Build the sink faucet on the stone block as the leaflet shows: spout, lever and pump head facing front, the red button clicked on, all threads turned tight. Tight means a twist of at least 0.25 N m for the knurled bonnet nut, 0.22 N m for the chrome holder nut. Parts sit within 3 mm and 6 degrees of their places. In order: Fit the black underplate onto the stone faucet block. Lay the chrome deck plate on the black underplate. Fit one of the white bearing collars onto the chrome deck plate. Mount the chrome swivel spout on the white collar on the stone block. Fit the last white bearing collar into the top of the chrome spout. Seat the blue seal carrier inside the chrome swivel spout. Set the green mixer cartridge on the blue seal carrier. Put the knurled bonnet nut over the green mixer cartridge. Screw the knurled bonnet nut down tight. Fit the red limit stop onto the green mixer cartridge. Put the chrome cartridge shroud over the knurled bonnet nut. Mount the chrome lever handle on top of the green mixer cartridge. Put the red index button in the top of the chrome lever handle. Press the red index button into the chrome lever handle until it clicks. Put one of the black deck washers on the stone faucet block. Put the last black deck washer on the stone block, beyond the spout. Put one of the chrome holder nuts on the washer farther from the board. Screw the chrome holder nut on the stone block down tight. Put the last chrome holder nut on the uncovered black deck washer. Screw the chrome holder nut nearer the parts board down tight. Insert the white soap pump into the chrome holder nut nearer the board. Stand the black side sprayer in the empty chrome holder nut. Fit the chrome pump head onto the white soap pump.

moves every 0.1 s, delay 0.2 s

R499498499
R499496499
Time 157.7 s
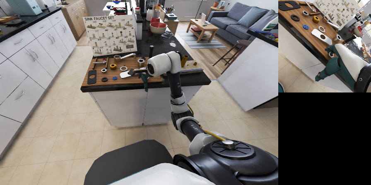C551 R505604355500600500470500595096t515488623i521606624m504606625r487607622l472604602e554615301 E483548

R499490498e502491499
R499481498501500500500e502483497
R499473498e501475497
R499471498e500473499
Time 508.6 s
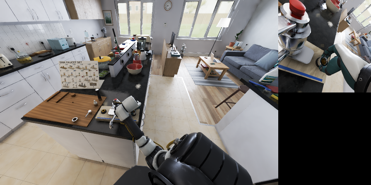C538 R486641371500600500517500599031t515521624i524567625m506568625r490543556l478542551e520634290 E458538

R499499499500490500500t500494500i500510500m500509500r500499502l500499501
R499499499500477500500m500508500r500497504l501498505
R500499499500463500500t500497500r500499505l500499504
R499498499500454500500t500501500r500499503l501498504
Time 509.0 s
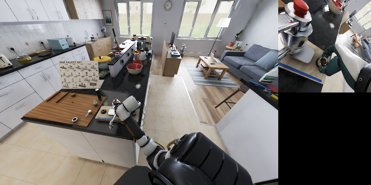C539 R486641371500600500507500600042t515516624i524574626m506574625r490542557l478541551e521634290 E458538

R499498498499449500500r500500502l501499504
R498498497499447501500r500500502l501499504
R498498497499447501500r500500502
R498498497499447501500r500500502
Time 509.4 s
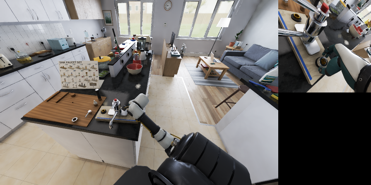C539 R486641371501600500438501579046t515516624i524577626m506577625r490541562l479539558e553625302 E458538

R498498498499448501500r500500502l500500501
R498498499499448501500r500500502
R498497500500450502500
R499497499500448501500
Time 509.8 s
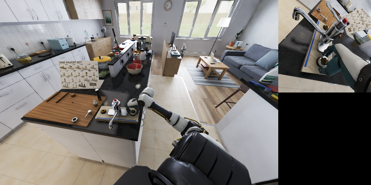C539 R485641370502600500403502526046t515516624i524577626m506577625r490541564l479539559e565612312 E458538

R499498499499447501500r500499501
R498498498499450501500
R498498498499458500500
R499497498500475500500
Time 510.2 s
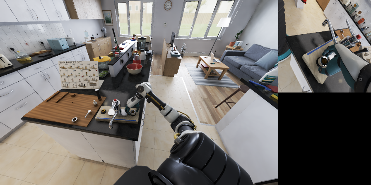C539 R485641370500600500410500456046t515516624i524578626m506577625r490540565l478539559e554611321 E458538

hold
R501498498500498499500
hold
hold
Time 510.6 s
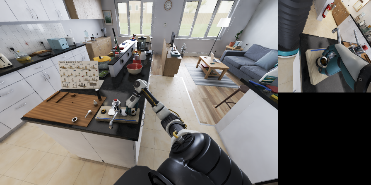C539 R486641370500600500427500431046t515516624i524578626m506577625r490540566l478539559e542612324 E458538

hold
Rt500505500i500495500m500495500
hold
Rt500505500i500494500m500495500
Rt500504500i500494500m500495500
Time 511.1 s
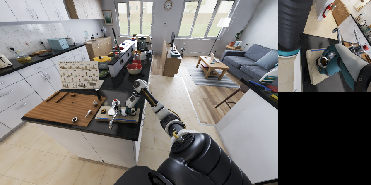C539 R486641370500600500427500431044t515517625i524577626m506576625r490540566l478539559e541612324 E458538

Rt500499500i500494500m500495500
Rt500499500i500494500m500495500
Rt500501500i500499500m501500500
Rt501514497i499494498m500495498r500500499l500500499
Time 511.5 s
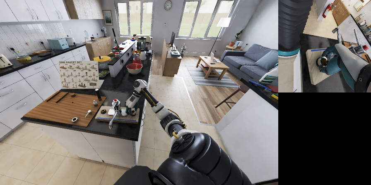C539 R485641370500600500427500431034t515520625i524569626m506569625r490540566l478539559e541612324 E458538

Rt502526493i498489496m500490496r500500497l501500498
Rt503533489i498484495m499486494l501501497
R499498499500508500500t503531490r500500497
R499498499500523500500i497483495m499485494r500500497l501501497
R499498499500538500500
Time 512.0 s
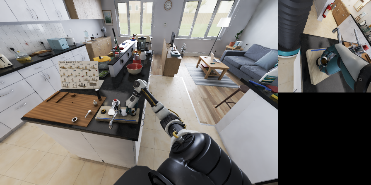C539 R486641370500600500427500432029t515523624i524567625m506568625r490540563l479539557e541612324 E458538

R500498500501548500500m500486495r500500497l500500498
R500498500501552501500r500501497l500500498
R500498500501552501500
R499499500500551500500r500501498l500501498
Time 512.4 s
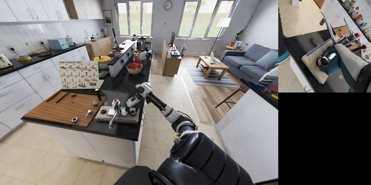C539 R485641370501600500402501480029t515523624i524567625m505567625r490540560l479540554e555610320 E458538

R499499500500552500500
R499498500501552500500
R499498500501553500500r500501499l500501499
R500499501500553499500
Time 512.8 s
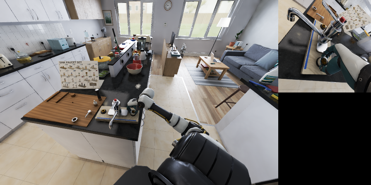C539 R485641371500600500418500558029t515523624i524567625m506567625r490541557l478541552e563617308 E458538

R500499501500554499500
R500498500500553499500m500487495r499501499
R500498500500548498500
R500499500500540498500
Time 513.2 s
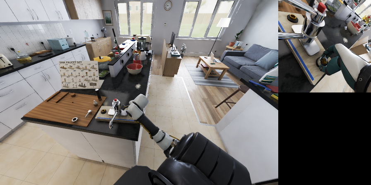C538 R486641371499600500470500595029t515523624i524567625m506567625r490542557l478542551e543631297 E458538

R500498499500525499500
hold
hold
hold
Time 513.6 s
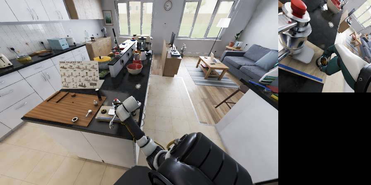C538 R486641371499600500516500599029t515523624i524567625m506567625r490543556l478542551e521634290 E458538

Rt501516496i499492498m500493498
R499498500500499499500t499500500i500499500m500499500
Rt500498500i500502500m500502500
R500499499500496499500t500497500i500504500m500504500
R499499498499484500500t500493500i500511500m500510500r500499502l500499501
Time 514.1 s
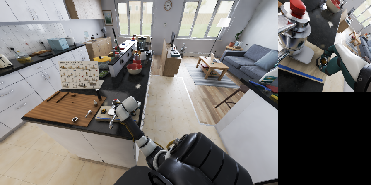C539 R486641371500600500516500599030t514521624i524567626m506567625r490543556l478542551e520634290 E458538

R499499499499470500500t500494500i500509500m500509500r500499504l500500503
R499498499500458500500t500497500l500499504
R500499499500451500500t501501500r500499506
R499499498500447501500l501498504
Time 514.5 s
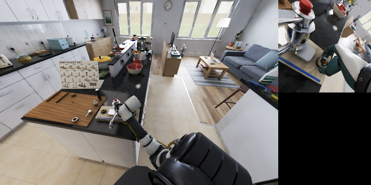C539 R486641371500600500495500600046t514515625i524576626m506575625r490542558l478541552e528634292 E458538

R498499497499447501500r500499505
R498498497499447501500t500501500r500500502l501499503
R498498498499448501500r500500502
R498498498499448501500l500500502
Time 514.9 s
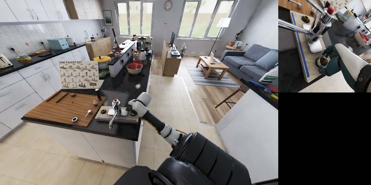C539 R485641371501600500425501566047t515516625i524578626m506578625r490540565l478539558e561618307 E458538

R498498499499449501500
R498498499500449501500
R499498499500447501500
R499498498499449501500
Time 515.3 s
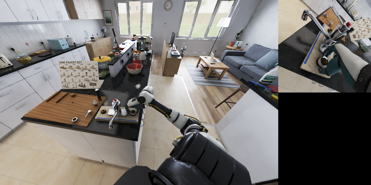C539 R485641370501600500400501509046t515516625i524578626m506578625r490540566l478539560e564610316 E458538

R499498498499453501500
R499498498499466500500
R499498498499483500500
R500498498500495499500
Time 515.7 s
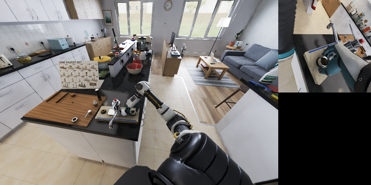C539 R486641370499600501422500438046t515516625i524578626m506578625r490540566l478539560e543612324 E458538

hold
hold
Rt500505500i500495500m500495500
hold
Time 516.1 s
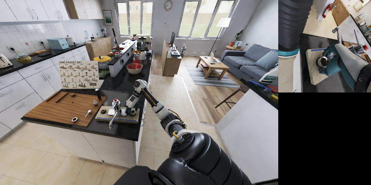C539 R486641370500600500427500431046t515516625i524578626m506578625r490540566l478539560e541612324 E458538

Rt500505500i500494500m500495500
Rt500505500i500494500m500495500
Ri500494500m500495500
Rt500499500i500494500m500495500
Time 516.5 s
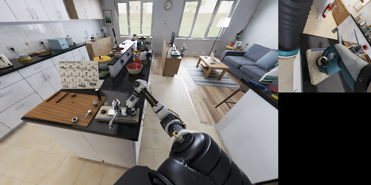C539 R486641370500600500427500431036t515520625i524572626m506572625r490540566l478539560e541612324 E458538

Ri500499500m500495500
Rt500508498i499496499m500498499l501500499
Rt501522495i498491497m500494497r500500497l501500498
Rt503532490i498485495m500489495l501500497
R500498499500502500500t503533489i498484495m500487495r500500497
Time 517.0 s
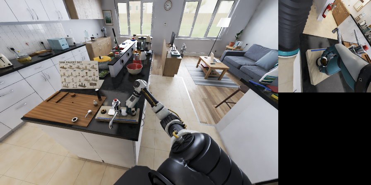C539 R486641370500600500427500431032t515521624i524568626m506568625r490540566l479539559e541612324 E458538

R499498499500515500500i498483495m500486495r500500497l501500497
R499498499500530500500r500500497
R500498499500544500500l501501498
R500498499501551500500t504531489r500500497l500500498
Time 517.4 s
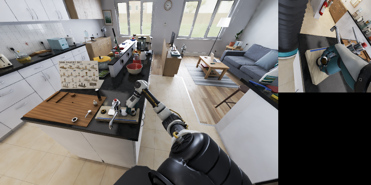C539 R486641370501600500419500442029t514524624i525568625m506568625r490540562l479539556e544612324 E458538

R499498499501552500500
R499499500501551501500t505531489m499486494r500501497l500500498
R499499500500552501500
R499498500501552500500
